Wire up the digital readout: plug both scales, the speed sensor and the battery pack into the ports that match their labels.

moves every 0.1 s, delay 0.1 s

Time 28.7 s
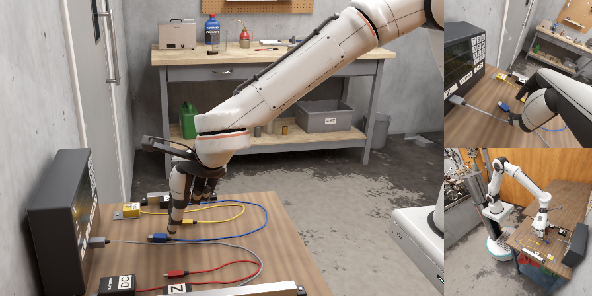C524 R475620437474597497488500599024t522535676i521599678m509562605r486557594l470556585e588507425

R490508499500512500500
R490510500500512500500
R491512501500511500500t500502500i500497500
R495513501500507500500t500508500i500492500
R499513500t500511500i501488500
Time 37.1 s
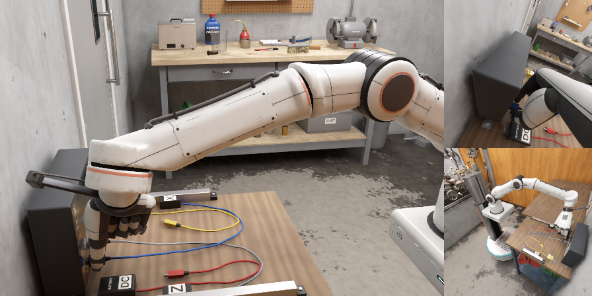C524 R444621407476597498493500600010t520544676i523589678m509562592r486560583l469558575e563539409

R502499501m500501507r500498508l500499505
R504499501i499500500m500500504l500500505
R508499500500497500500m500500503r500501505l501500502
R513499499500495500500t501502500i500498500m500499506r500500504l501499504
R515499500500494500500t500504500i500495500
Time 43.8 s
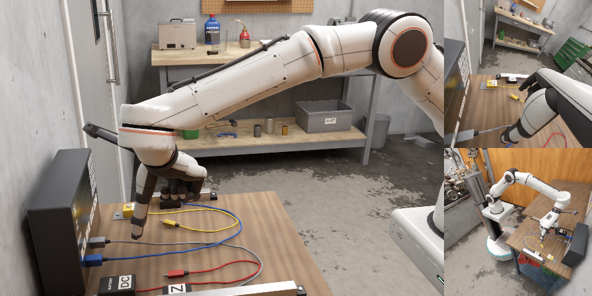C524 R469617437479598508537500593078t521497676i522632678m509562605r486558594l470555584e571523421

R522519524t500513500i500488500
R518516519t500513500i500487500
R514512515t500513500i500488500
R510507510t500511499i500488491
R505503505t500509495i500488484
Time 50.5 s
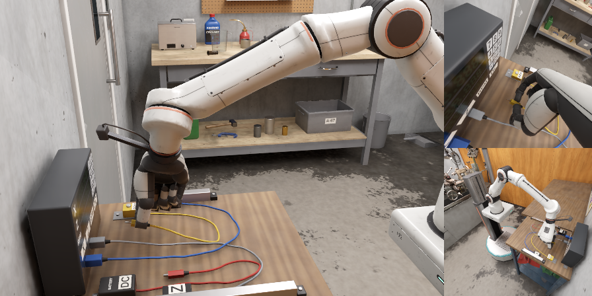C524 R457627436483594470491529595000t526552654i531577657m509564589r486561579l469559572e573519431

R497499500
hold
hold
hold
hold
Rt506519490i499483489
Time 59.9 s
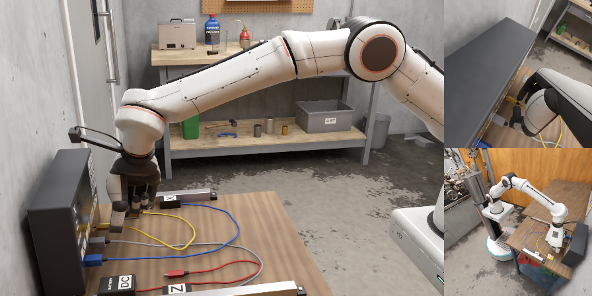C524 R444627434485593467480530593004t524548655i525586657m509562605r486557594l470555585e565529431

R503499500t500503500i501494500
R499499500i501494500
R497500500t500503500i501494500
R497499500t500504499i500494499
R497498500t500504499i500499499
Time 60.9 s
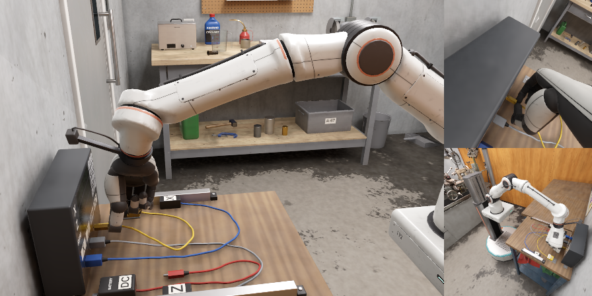C524 R443628434486593467480530593000t524555654i526576657m509562601r486557590l470556581e564530431

R494497498t504521488r500500496
R493497497m500500496r500501496l500500497
R491497497m500500496r500501496l500500497
hold
Rm500500496r499501496l500501497
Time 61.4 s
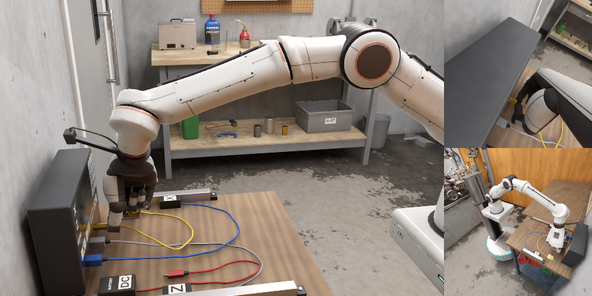C524 R442628434486593467481530593000t523555653i526576657m510562594r486558584l470557576e563532431

hold
Rm500501497r499501497l500501498
R493497497i505478486
R498497498t503514493i503485491m500500502r500500502l501500502
R503497499t502500499i500500497m500496506r500499506l501499505
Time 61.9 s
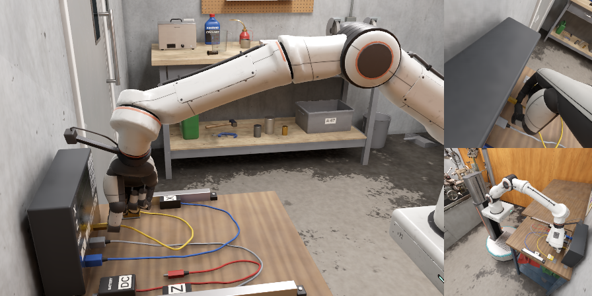C524 R443628434485593467480530593000t524555653i527577657m510563591r486559581l469558574e563531431

R503497499t501490501i498511499m499501511r500498512l501497509
Rt499489502i497512500m499502511l500499506
Rt500490502i498511501m500500504l500500504
Rt500496500i499504500m500500503r500500503l500500503
Ri499500500m500500503
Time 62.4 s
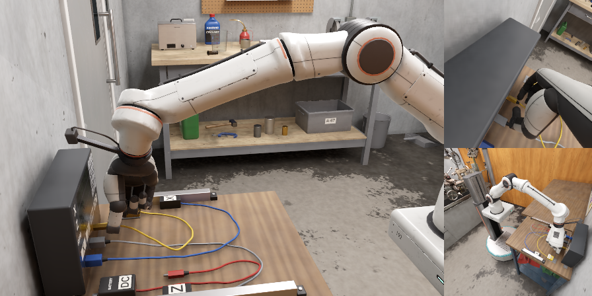C524 R443627433486593467479530593010t524544655i525590657m509562602r486557593l469556582e564530431

R502499500t500501500i500498500r500500501
R503498500t500498500i500501500
R507489501t499493500i499507500
R514480501501500500500t498487502i498512502
R526476495505501501500t496485512i497516512
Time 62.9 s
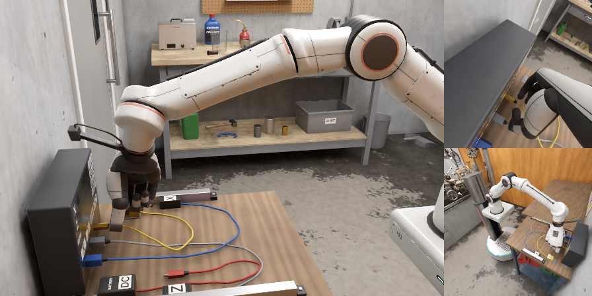C524 R445624434486593467479529593018t524539655i524594657m509562606r486557594l469556584e565528431

R536480487510502502500t497486518i498512519
R540489478515502503500t502489518
R542498473518503503500t501494510i500504508
R542503470518503503500i500503503
R541504471517503503500t501499500
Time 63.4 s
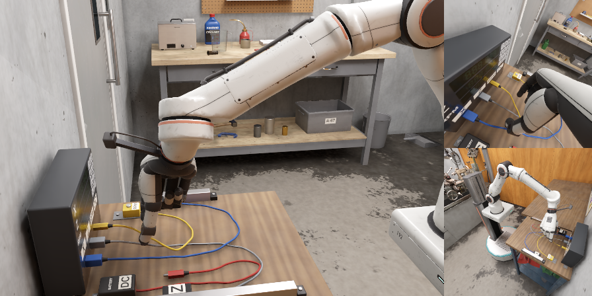C524 R464618426479597490482506598045t523520677i521612677m509562606r486557594l469556584e580513424

R540504473512502501500t501499500
R534504478505501500500t499499500
R525502485501501499500
R517501491
R509500495
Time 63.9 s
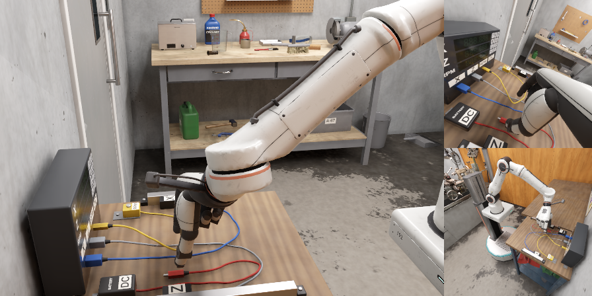C524 R481619415476597505484491598047t522519677i521613678m509562606r486557594l469556584e589509416

R504500499
hold
R501500501500500500500
R501499501
hold
hold
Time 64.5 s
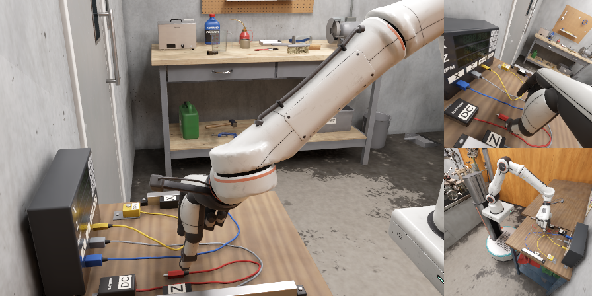C524 R483620414476597505484491598047t522519677i521613678m509562606r486557594l469556584e590508415

hold
R497503499
R494507499
R492512501500499500500
R492514505
R495513511
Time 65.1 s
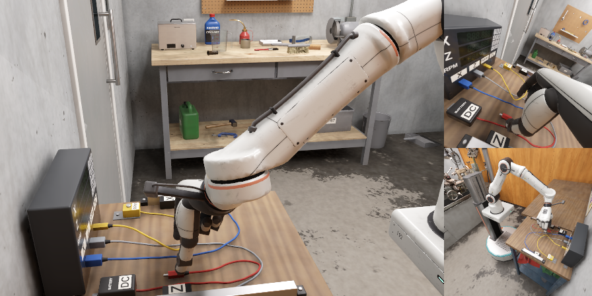C524 R480623414477597505484491598047t522519677i521613678m509562606r486557594l469556584e587510414

R498510517
R499504517
R499500513t500501499i500497495
R501500506t500507492i500492485
R502498499t501513483i502489480
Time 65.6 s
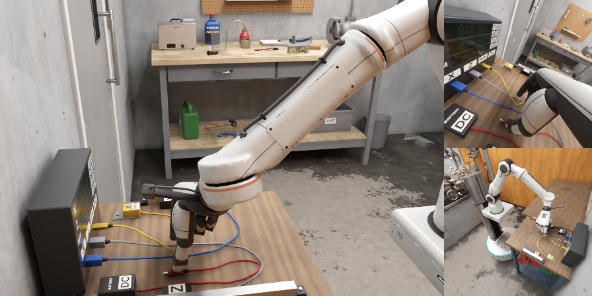C524 R478627420477597504483492598046t522519676i521610675m509562606r486557594l469556584e585511417

R503495494500500500500t500508484i502491485
R503494491498500500500t500502492i502490493
R505495491495500499500t501504493i501491499
R506497491493500499500t502510495i502488500
R507498492492500499500t502511496i501495500
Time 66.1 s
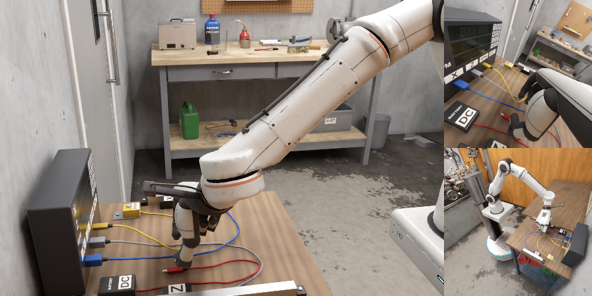C524 R479626417477597501483495598026t523531659i524594657m509562606r486557594l469556584e587510417

R507498492492500499500t501508499i501495500
R506498492492500499500t500506500i500498500
R507498492491500498500t500498499i500498499r500500499
R507499492491500498500t500506497i501490496m500500497r500501497l501500498
R507498493492500499500t500502500i500499500m500499500r500501500l501500500
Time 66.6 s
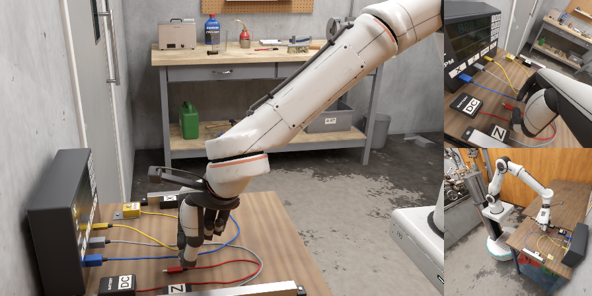C524 R483625411480597486484510598010t524543655i525586657m509562606r486557594l469556584e590507419

R506498493493499499500t500505501m500500501r500500501
R505498494493499499500t501504500i500499500m500500501r500499500l500499500
R504498496495500499500t500502500i499502500m500500501r500500501l500500501
R503499498497500499500
Rr500500501
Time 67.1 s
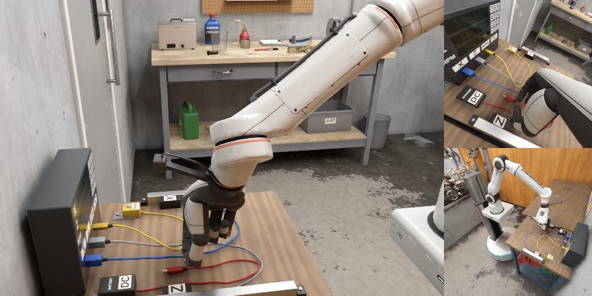C524 R486625406482595474484523596003t525548654i525584656m509562605r486557594l470556584e593505421

R501499501499500500500
hold
hold
hold
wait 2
R499501499
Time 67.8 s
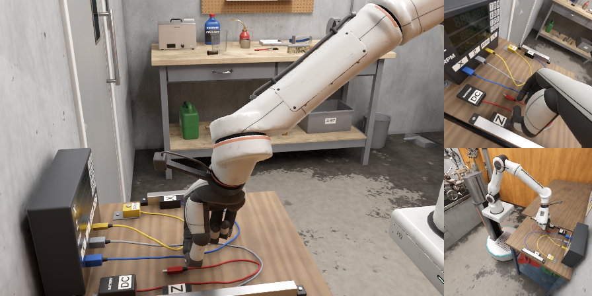C524 R486625406482595473484524596005t524548654i525586656m509562606r486557594l470556585e593505421

R496503497
R492505495
R489505494
R491505495
R493504496
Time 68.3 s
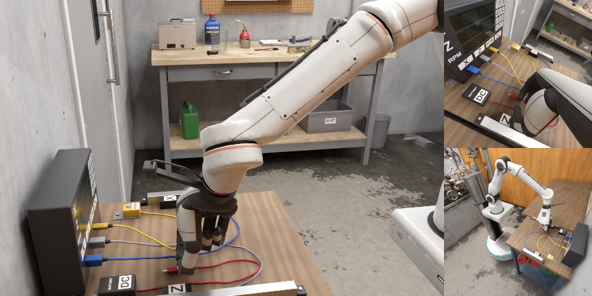C524 R482627404482595473484524596005t524548654i525586656m509562606r486557594l470556585e590508420

R497504500
R498504503
R499504508
R500503511
R500502512
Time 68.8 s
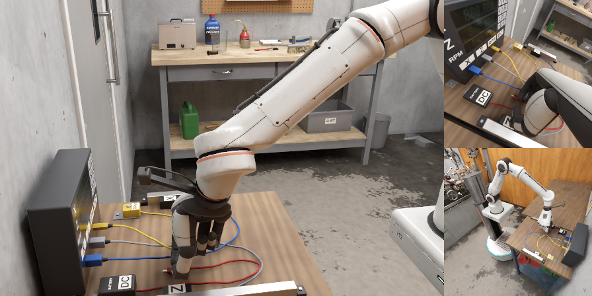C524 R480630405482595473484524596005t524548654i525586656m509562606r486557594l470556585e587509419

R499503511
R499504508
R500505507501500500500
R500504508503500501500
R500503509506500501500
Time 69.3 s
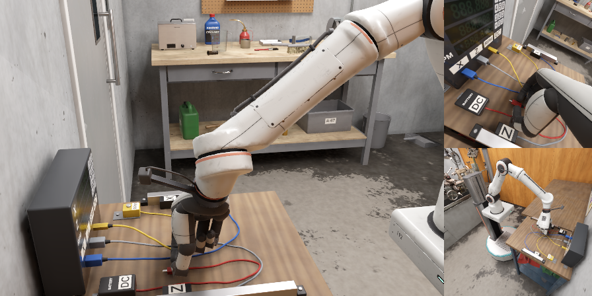C524 R479633410482595474484523596005t524548654i525586656m509562606r486557594l470556585e586510421

R500502505508500501500
R500503501509500502500
R500504500510500502500
R501505501510500502500
R500503501508500502500
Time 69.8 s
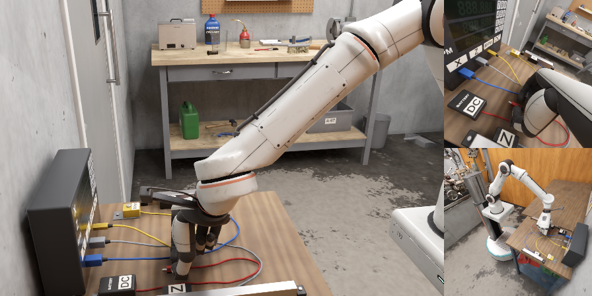C524 R478635413480597489483508598005t524547654i525586656m509562606r486557594l470556585e584512417

R501502500506500501500
hold
R500500500501500501500
hold
R501499501t500503500i500498500
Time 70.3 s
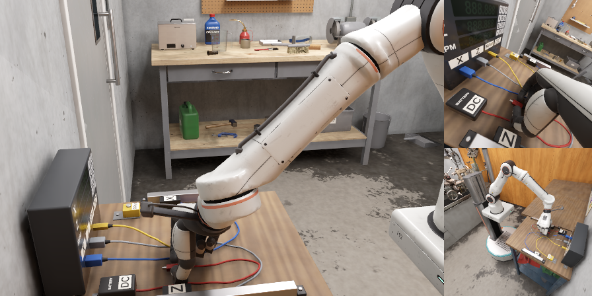C524 R478636413478597496483500598005t524547654i525586656m509562606r486557594l470556585e582514415

Rt500505500i500496500
Rt500505500i500496500
Ri501495500
Rt500501499i500497499m500500499r500500499l501500499
Rt501509496i502490495m500500496r500500496l501500497
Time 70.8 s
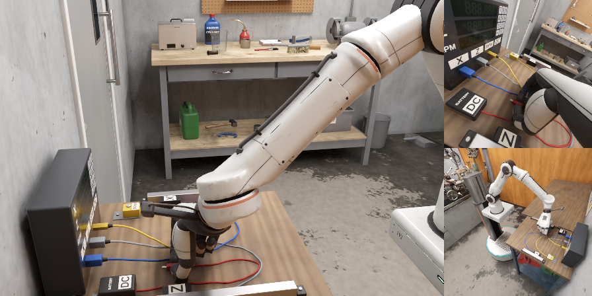C524 R478636413478597496483500598000t524552655i526582657m509561606r486557594l470556585e582514415

Rt502516492i503484491m500499495l501500496
Rt503518491i504482490m500500495r500500496l501500496
Ri503484492m500500495r500500496l501501496
Rt502518491i501484491m500500495r500500496
Ri499484491m500500496r500501496l500501497
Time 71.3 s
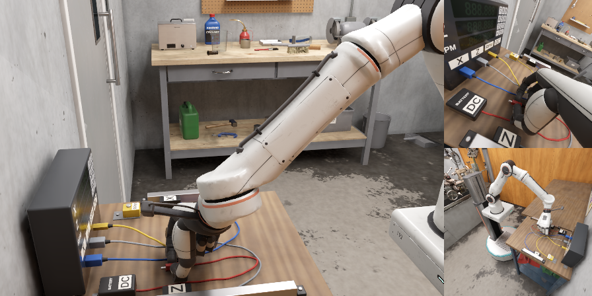C524 R478636413478597496483500598000t525553654i528579656m509561598r486557588l470557579e582514415

Rt502518491i502483490m500500496r500501496l500501497
Rm500500496r500501496l500501497
Rt503519490i495485491m500500496r499501496l500501497
Rt506519490i492488494m500501497l500501497
Ri493487493m500502498r499502498
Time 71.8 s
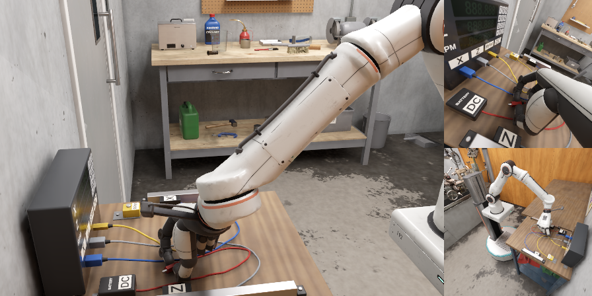C524 R478636413478597496483500598000t519554654i534577655m509561591r486558582l470558574e582514415

Rt508519490i498483490m500502498r500502498
hold
Rt505520490i504481488m500501499r500502499
hold
R501497500
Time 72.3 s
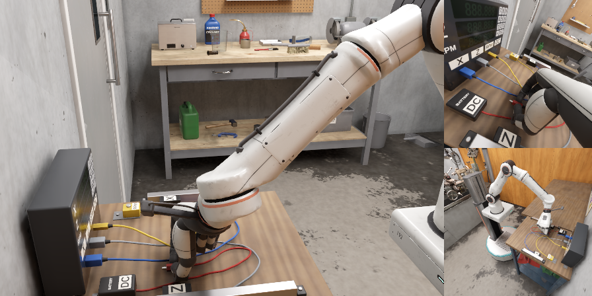C524 R478635413477597496483500598000t523554655i526580657m509564589r486560580l469559573e582514415

R501491501
R501482501
R501474501
R496474510498501499500
R489479524495502499500
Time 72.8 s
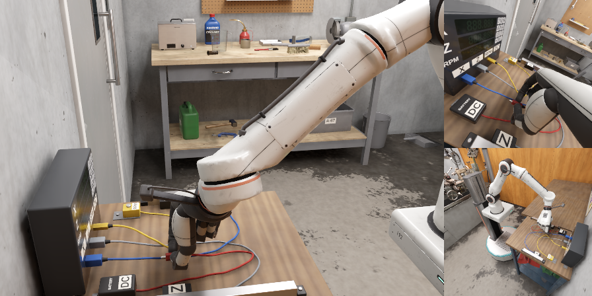C524 R478627413477597496483500598000t524554655i527580657m509564589r486561580l469559573e585511416

R483488536493502498500
R480493541491502499500
R481497541491502499500
R481496542491502499500
R480497542491502499500
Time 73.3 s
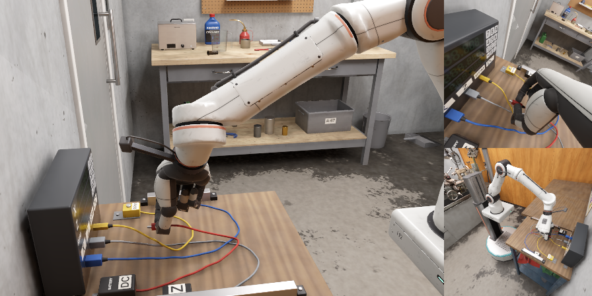C524 R468623432481597482487515598000t524554655i527580657m509564589r486561580l469559573e583511425

R480498542492502499500
R480499536493502500500
R479501526494502500500
R481502514
R485503504
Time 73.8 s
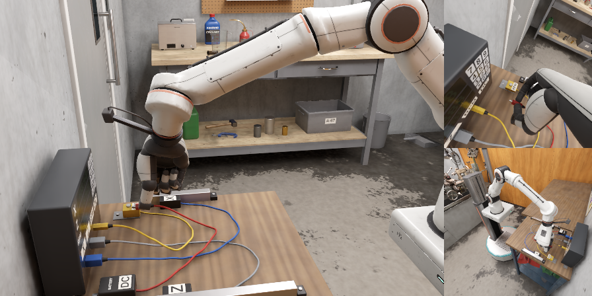C524 R456623449482594469491529595000t524554655i527580657m509564589r486561580l469559573e574517436

R492502499500500501500
hold
hold
hold
hold
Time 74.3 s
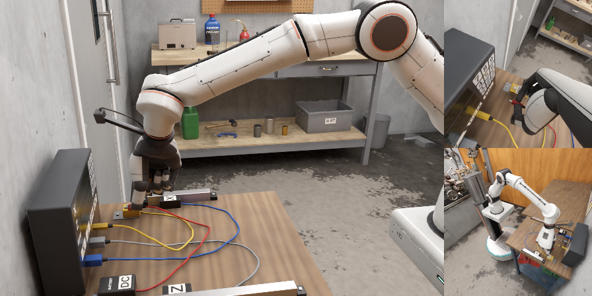C524 R453624449482593469491530595000t524554655i527580657m509564589r486561580l469559573e571521436

hold
hold
R495499499500499500500
R488499499500497500500
R484499499
R482500499500498500500
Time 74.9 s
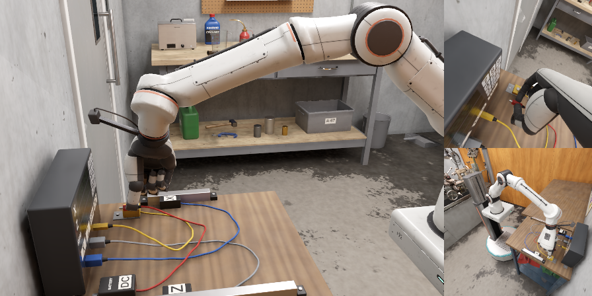C524 R449624449483593469488529595000t524554655i527580657m509564589r486561580l469559573e569523436

R484502498
R487504498
R492503498
R495502499
R498500500
